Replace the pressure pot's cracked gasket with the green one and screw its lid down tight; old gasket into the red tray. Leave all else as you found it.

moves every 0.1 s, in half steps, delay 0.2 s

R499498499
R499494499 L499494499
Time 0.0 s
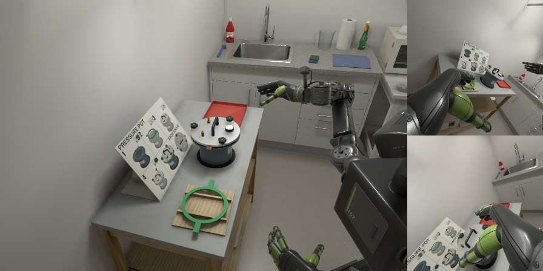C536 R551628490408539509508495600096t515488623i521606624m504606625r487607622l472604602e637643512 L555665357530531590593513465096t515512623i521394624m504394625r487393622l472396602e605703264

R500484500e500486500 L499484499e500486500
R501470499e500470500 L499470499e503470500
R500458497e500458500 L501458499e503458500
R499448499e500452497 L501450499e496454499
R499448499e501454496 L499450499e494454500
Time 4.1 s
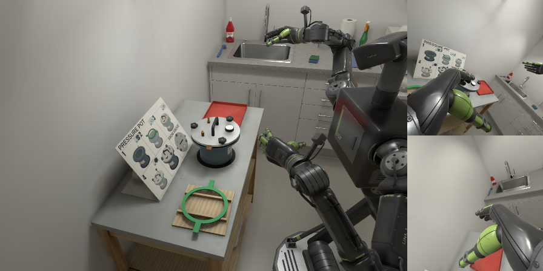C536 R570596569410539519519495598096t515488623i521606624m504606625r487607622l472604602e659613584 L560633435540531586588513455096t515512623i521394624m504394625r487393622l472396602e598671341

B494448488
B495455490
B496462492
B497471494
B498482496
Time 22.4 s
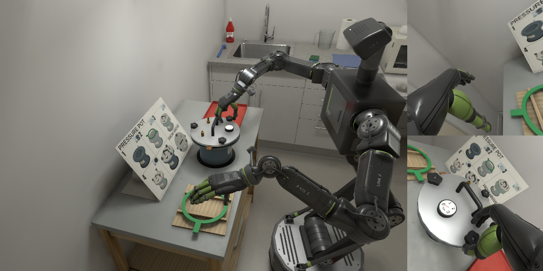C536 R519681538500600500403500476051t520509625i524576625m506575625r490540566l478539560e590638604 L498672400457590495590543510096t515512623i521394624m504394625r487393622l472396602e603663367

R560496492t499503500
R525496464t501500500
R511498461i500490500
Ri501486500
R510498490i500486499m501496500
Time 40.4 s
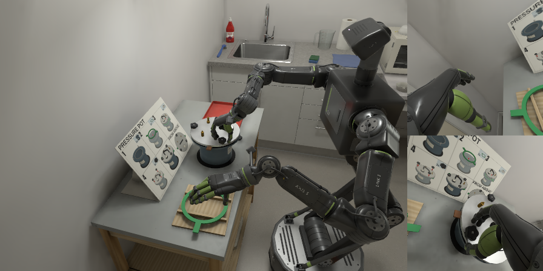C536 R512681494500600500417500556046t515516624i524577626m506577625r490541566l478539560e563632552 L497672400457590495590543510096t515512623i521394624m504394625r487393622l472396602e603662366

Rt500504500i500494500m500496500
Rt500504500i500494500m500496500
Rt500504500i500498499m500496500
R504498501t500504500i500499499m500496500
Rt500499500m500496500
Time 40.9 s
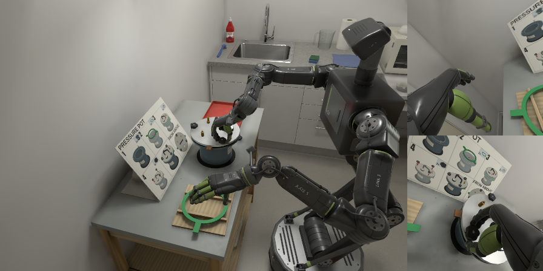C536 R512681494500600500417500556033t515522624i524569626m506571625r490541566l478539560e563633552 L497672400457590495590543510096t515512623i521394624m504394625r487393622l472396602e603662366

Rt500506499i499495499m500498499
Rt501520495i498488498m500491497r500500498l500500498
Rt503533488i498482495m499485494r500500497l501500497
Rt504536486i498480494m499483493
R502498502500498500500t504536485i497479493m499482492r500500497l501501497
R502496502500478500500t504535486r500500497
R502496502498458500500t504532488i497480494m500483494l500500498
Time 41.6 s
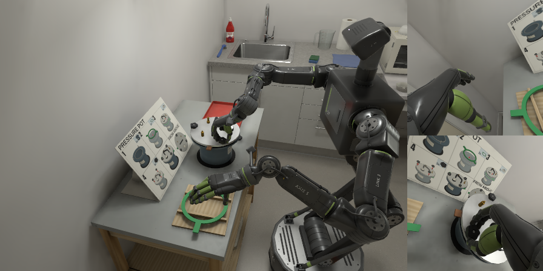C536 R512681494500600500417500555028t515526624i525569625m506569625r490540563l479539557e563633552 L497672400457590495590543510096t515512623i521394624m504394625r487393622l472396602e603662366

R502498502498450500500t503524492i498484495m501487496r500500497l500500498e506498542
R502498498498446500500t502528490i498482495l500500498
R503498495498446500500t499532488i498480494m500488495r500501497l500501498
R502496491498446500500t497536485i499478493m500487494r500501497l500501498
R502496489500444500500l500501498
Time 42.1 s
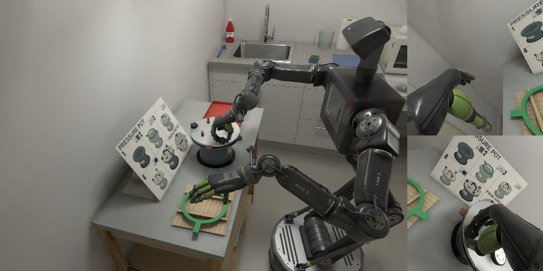C536 R512681495500600500402500519026t521525624i522569626m506564624r490540559l479540553e564633561 L497671400457590495590543510096t515512623i521394624m504394625r487393622l472396602e603662367

R502498489498446500500t495535485m500489495r500501498e511504533
R504496489498466500500m500488495l500501499
hold
Rt508535486i496481493m500484493r499501499
hold
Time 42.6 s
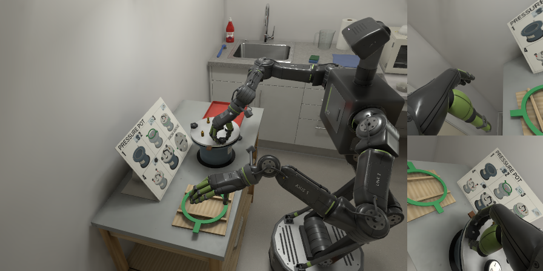C536 R512681494500600501402500480026t508526623i525567625m506567625r490542556l478542551e567634570 L497672400457590495590543510096t515512623i521394624m504394625r487393622l472396602e603662366

Rt509527491i497486496m500487495r500501500
R504498499t503510498i500495499m500496499r501500500
R500498500500500500500t500499500i501501500m500501500
R487498496t499497500i501503500m500503500r500499500
R475500497500500498500t500496499i500505500m500505500
R471500518t505494500i500509500m500509500r500499504l500498503
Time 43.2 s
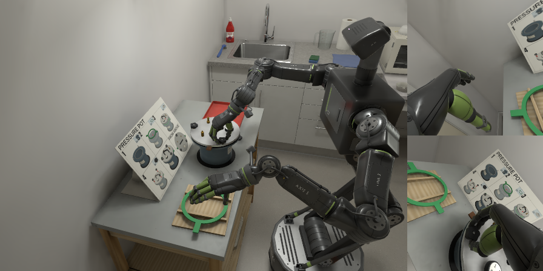C536 R511681494499600501402500479030t507523624i525567625m506568625r491542556l478542551e567634570 L498672400457590495590543510096t515512623i521394624m504394625r487393622l472396602e603662366

R480500541t508500500i499507500m500506500r500499504l500499504
R523498544t509504500r500499507l501498506
R567498527498500500500t507504500l501499503
R557496491t502502500r500499504l500500502e504494507
R527496460l500500502e488490470
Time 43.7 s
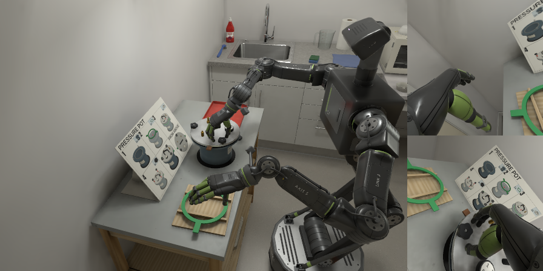C536 R511682500500600500402500479046t515515624i524576625m506576625r490541562l478540556e568635574 L497672400457590495590543510096t515512623i521394624m504394625r487393622l472396602e603662367

R521498441i500492499r500500502
R519500441i500488499m501499500
R484500452i499489499l500500501
R442500477i500497500m502489499r500500501
R448498515i500502501m500496500
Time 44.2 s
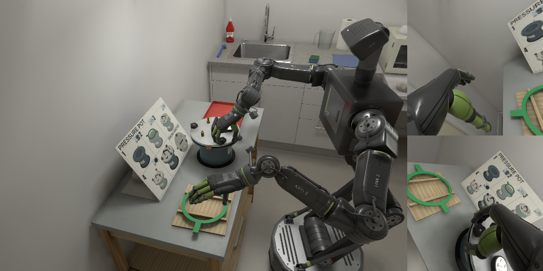C536 R516681489500600500402500479047t516517624i524575625m506582626r490540565l478540558e567633569 L497672400457590495590543510096t515512623i521394624m504394625r487393622l472396602e603662366

R478500545m500499500l501499501
R488498560m500502500
R490498561t494503500i500501500e511498535
R524500550t491509500m500501500e517492544
R562500526t494510500
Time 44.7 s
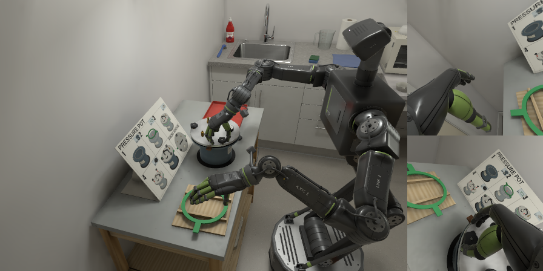C536 R508681497500600500402500479051t518510624i524576626m507576625r490540566l479539560e567635571 L498671400457590495590543510096t515512623i521394624m504394625r487393622l472396602e603662367

R555500489t499502500
R524494456t501499500
R520496439t502498500i501493499
R521496441i501489499
R485498454i500490499m501492499
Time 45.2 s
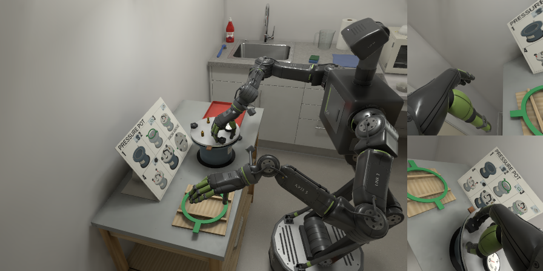C536 R515681496499600500402499481049t514518624i523584626m506580626r490540566l479539560e568634574 L497672400457590495590543510096t515512623i521394624m504394625r487393622l472396602e603662366

R443498479i500498500m500490498
R450498516i500502500m500497499
R478500545m500501500e507498523
R487498558
R488498560m500501501
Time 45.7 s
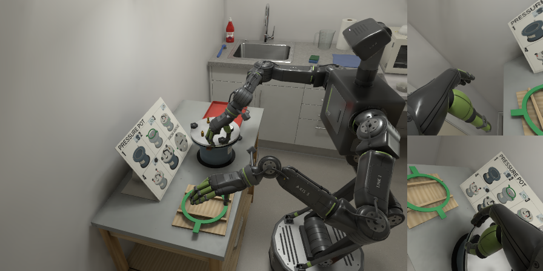C536 R509681491501600500402501479045t520515625i524576625m506575625r490540566l479539560e566634567 L498672400457590495590543510096t515512623i521394624m504394625r487393622l472396602e603662366

R524500548t492508499
R564498526t495510499
R555496489t499503500
R523496461t501500501e488490472
R511498461i501493500e488490470
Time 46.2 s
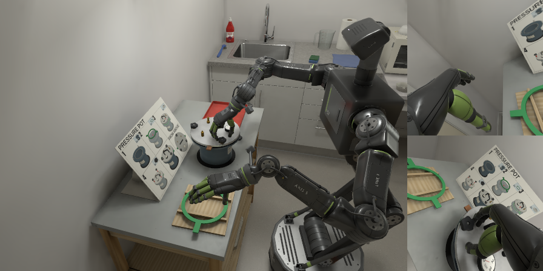C536 R515681501500600500402500480045t513518624i524581625m506576626r490540566l479539560e570635576 L497672400457590495590543510096t515512623i521394624m504394625r487393622l472396602e603662367

R510498480t501499500i501489500e493502483
Ri500489500e496506493
Ri499489500m501494499
R510500498i499489499m501492498
R519498482m501491498
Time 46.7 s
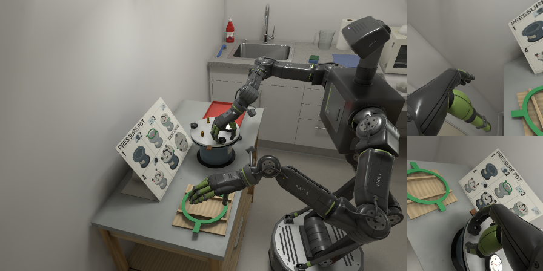C536 R515681495500600500402500480048t515518624i525580626m506582627r490540566l479539560e568634573 L497672400457590495590543510096t515512623i521394624m504394625r487393622l472396602e604661366

R523500463i499488498m500490497
R488500460i498490499m500487497
R444498475i499499500m500485497
R447496509i500506501m500495499
R476500542i501507501m500503501
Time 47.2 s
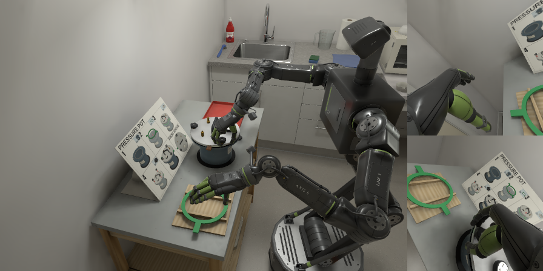C536 R513681488500600500402500479038t515518624i523569625m506573624r490540566l479539560e566634567 L498671400457590495589543510096t515512623i521394624m504394625r487393622l472396602e604661366

R487500558m500506501e511494535
R486498562m500505502e514494538
R520496551t492508500
R563496528t494510500
R558498492t499503500
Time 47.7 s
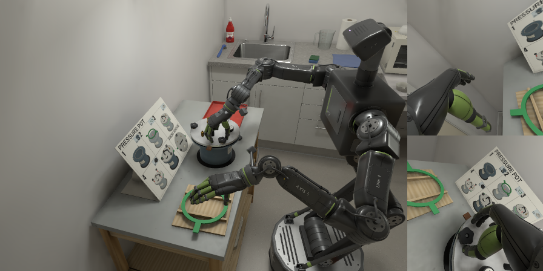C536 R508681498500600500402500480048t516513625i524576626m507576625r490540566l479539560e567634571 L498672400457590495590543510096t515512623i521394624m504394625r487393622l472396602e603663367

R527498460t501500500
R520498439
R523498440i501490499
R490498451i500490499m501494499
R443498473i500497500m500489498e483502448
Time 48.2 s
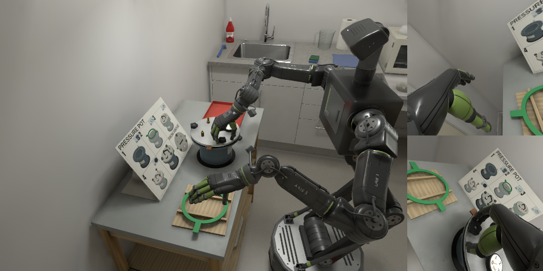C536 R516681493500600500402500480049t515518625i524580626m506585627r490540566l479539560e568634572 L497672400457590495590543510096t515512623i521394624m504394625r487393622l472396602e603663366

R447498511i500501500m500496499e494496481
R476500544m500499500
R488500560m500501500
R486496562
R518498551t491507499m500501500
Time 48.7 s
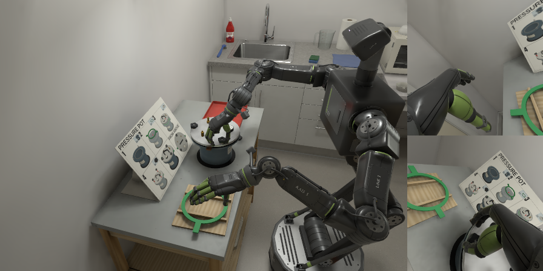C536 R508681492501600500402501479047t522514625i524576625m506575625r490540566l479539560e566634566 L498672400457590495590543510096t515512623i521394624m504394625r487393622l472396602e603663367

R563498528t494510499
R557498490t499503499
R527496460t501500500
R523498440i500494500e480494453
R522498438i501489500e482494453
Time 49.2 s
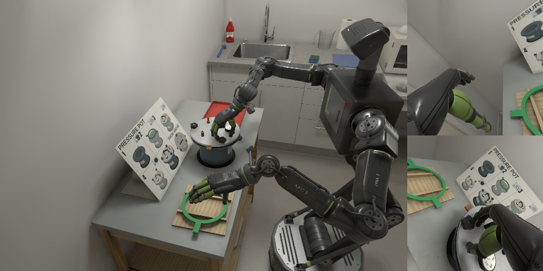C536 R515681498500600500402500480047t514518624i523585625m506576625r490540566l479539560e569635574 L497672401457590495590543510096t515512623i521394624m504394625r487393622l472396602e603662366

R488498449i500489499m501493499e484496452
R446500474i500497499m501490498
R447494511i500501500
R476498544i500503501m500499500
R487500558m500501500
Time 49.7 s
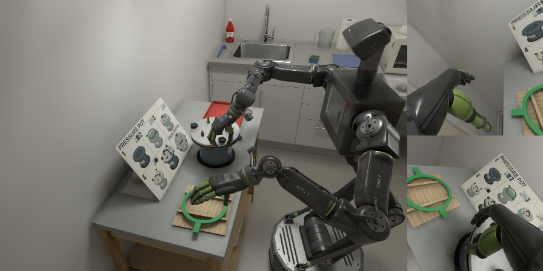C536 R510681487500600500402500479042t515517624i524573625m507576625r490540566l479539560e565634564 L498671399457590495589544510096t515512623i521394624m504394625r487393622l472396602e603662366

R486500562
R520500551t491508500
R563498530t494511499
R558498513t499503500
R527496505t501500500
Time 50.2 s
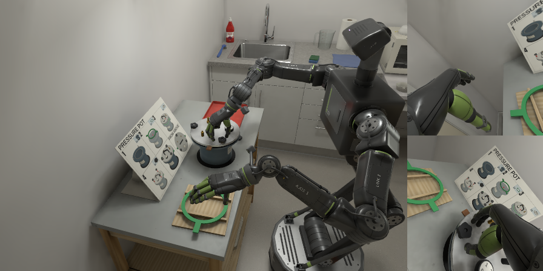C536 R513681501500600500402500479043t514518624i524576626m507576625r490540566l479539560e570635576 L497672400457590495590543510096t515512623i521394624m504394625r487393622l472396602e603663367

Ri500494499
Rt501499500i500492499
R507498494i500490499
R507498476i500489499e489494476
R507498454i500488499e481494457
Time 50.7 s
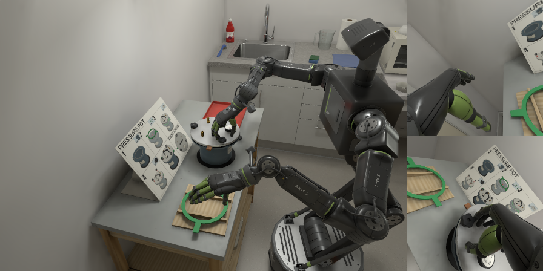C536 R516681501500600500402500480046t514518624i523583626m507576625r490540566l479539560e570635578 L497672400457590495590543510096t515512623i521394624m504394625r487393622l472396602e603662366

R518496437i501487498e480496451
R524498436i501485498e482496453
R490498451i500485498m500494500
R444498475i500498500m500490499
R447498511i500506501m500497500
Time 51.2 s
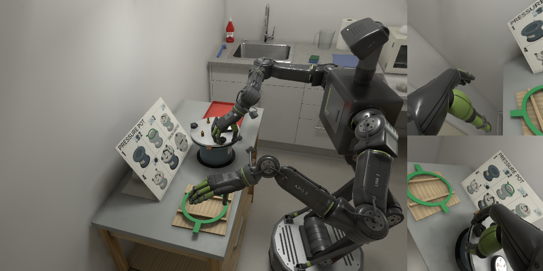C536 R516681489500600500402500480043t515518624i523570624m507582626r490540566l479539560e567633569 L497672400457590495590543510096t515512623i521394624m504394625r487393622l472396602e603662366

R476500544i500508502
R485500558m500501500
R486500562
R520498551t491508500
R563498528t494511499e519490545
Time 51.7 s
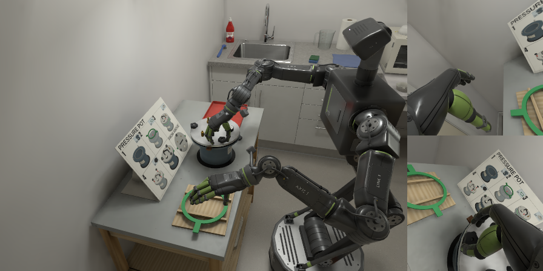C536 R508681495501600500402501479052t521509625i523576626m506576625r490540566l479539560e566635568 L498672400457590495590543510096t515512623i521394624m504394625r487393622l472396602e603662367

R558498492t499503500e504494509
R529496462t501500500e488496472
R521498441i501494499
R522498438i501489499
R490496449i501489499
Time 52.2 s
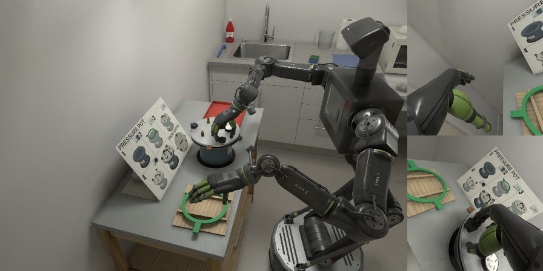C536 R515681496499600500402499481048t514518624i523584626m506579626r490540566l479539560e569634574 L497672400457590495590543510096t515512623i521394624m504394625r487393622l472396602e603662366

R444498475i500497500m501489499
R447498513i500501500m500496499
R476500544i500503500m500499500
R487498558i500502500m500501500
R486500562
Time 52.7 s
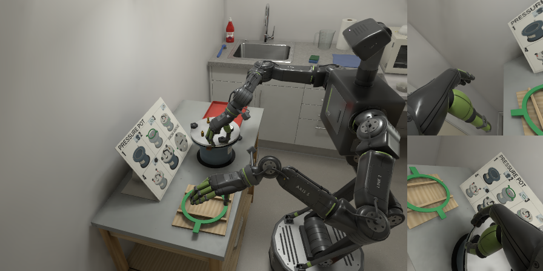C536 R509681489501600500402501479043t517517625i524575625m507575625r490540566l479539560e565634564 L498672399457590495590543510096t515512623i521394624m504394625r487393622l472396602e603662366

R520500551t490507499m500501500e517492544
R563498528t493510499e519488545
R558496492t499503500e504498509
R527496460t501500500e489498474
R521498441t502499500e480500453
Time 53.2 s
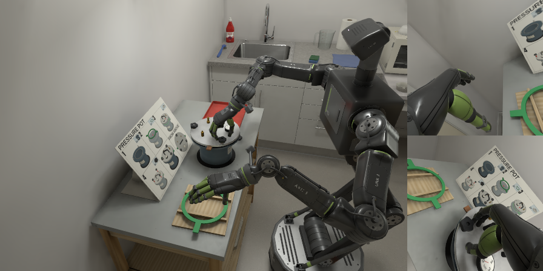C536 R515681500499600500402499480045t513518624i523581625m507576625r490540566l479539560e570634576 L497672401457590495590543510096t515512623i521394624m504394625r487393622l472396602e603662367

R524500446i500489500e483502456
R502500479i499492499m500492499e494502479
R472500522i500498500m500489499
R470498533i500501500m499492499
hold
